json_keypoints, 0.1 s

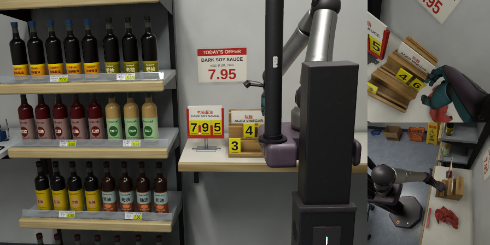R 516 91 195, 7 -1 -100, 99 -8 7, 32, tips 15 24 125, 24 70 125, 6 70 125, -10 40 66, -22 39 60. Camera -1272 354 656, 96 6 -26, 5 -100 -4
{"arm": {"points": [507.4, 92.4, 314.3, 490.6, 93.5, 192.8, 541.9, 89.3, 196.6], "thumb": [15.1, 23.7, 124.6], "index": [23.9, 70.4, 125.1], "middle": [6.5, 70.2, 125.2], "ring": [-10.2, 40.2, 66.2], "little": [-21.7, 39.0, 59.7]}}

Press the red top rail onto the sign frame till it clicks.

{"arm": {"points": [486.4, 33.7, 288.9, 468.3, 34.5, 167.5, 519.7, 30.3, 170.8], "thumb": [15.0, 23.4, 124.5], "index": [23.9, 71.3, 125.3], "middle": [6.4, 70.3, 125.2], "ring": [-10.2, 40.2, 65.9], "little": [-21.4, 39.0, 59.8]}}
